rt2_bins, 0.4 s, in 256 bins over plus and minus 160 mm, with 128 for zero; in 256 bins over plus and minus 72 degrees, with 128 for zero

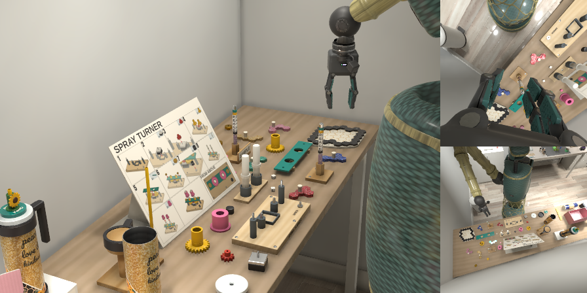R 563 -192 281, 1 0 -100, 61 79 0, 50. Base. Camera -673 1050 926, 76 -50 -41, -56 -83 -3

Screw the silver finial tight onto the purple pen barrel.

0 102 126 142 128 128 128 141 128 128 128
